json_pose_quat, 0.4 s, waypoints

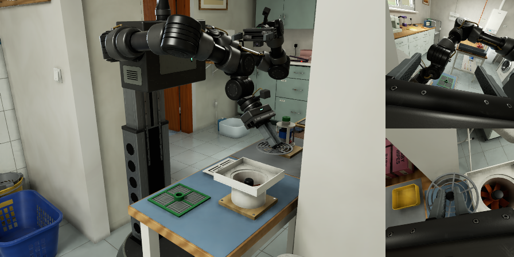R 646 -94 1021, 68 -3 -73, -5 -100 0, 17. L 429 76 1323, 22 -97 -7, -98 -21 -2, 110. Base. Camera 1105 -961 1389, -65 69 -32, 74 68 -2
{"right": {"position": [0.646, -0.094, 1.021], "rotation": [0.009, 0.929, -0.023, 0.369], "gripper": 0.017}, "left": {"position": [0.429, 0.076, 1.323], "rotation": [0.423, 0.566, -0.462, 0.535], "gripper": 0.110}, "base": [0.000, 0.000, 0.000]}

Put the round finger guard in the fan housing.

{"right": {"position": [0.635, -0.205, 1.015], "rotation": [0.009, 0.930, -0.023, 0.368], "gripper": 0.013}, "left": {"position": [0.429, 0.075, 1.324], "rotation": [0.423, 0.567, -0.462, 0.535]}}
